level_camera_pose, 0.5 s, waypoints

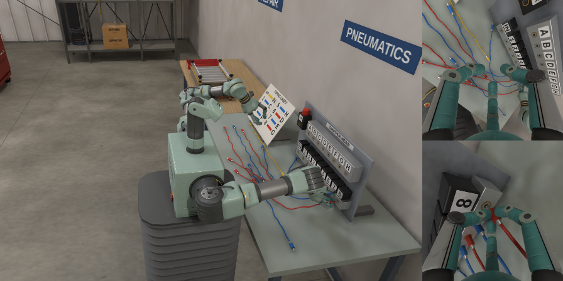R 610 1022 1147, 79 60 15, -59 80 -11, 10, tips 0 -10 143, 13 5 144, -13 5 144. L 290 783 1505, 60 79 12, 77 -62 16, 31, tips 0 24 147, 20 -12 147, -20 -11 146. Base. Camera 1112, 2 52 85, 100 -4 0
R652756537579560515441580489010t500500500i500500500m500500500 L573696626560579512577438516031t500500500i500500500m500500500 B500500500

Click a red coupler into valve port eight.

R654755537578560515441580489000t500500499i481498490m519497490 L572696626560579512577438516031
